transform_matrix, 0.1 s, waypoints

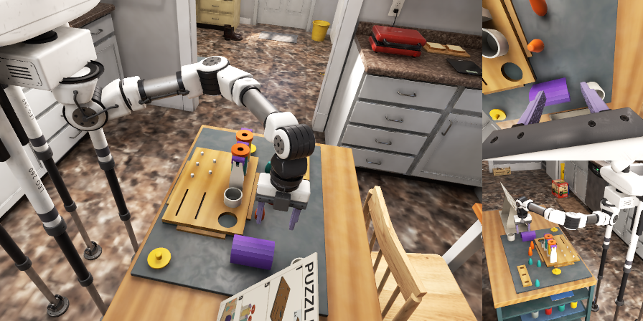R 793 -175 113, -1 -10 -100, 100 0 -1, 67. Base. Camera 748 -619 672, -9 75 -66, 98 17 7
matrix: 0.000 1.000 -0.006 0.793 0.995 -0.001 -0.099 -0.175 -0.099 -0.006 -0.995 0.113; gripper: 0.067
base: 0.000 0.000 0.000

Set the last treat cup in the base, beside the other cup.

matrix: 0.001 1.000 0.000 0.832 0.980 -0.001 -0.197 -0.211 -0.197 0.000 -0.980 0.107
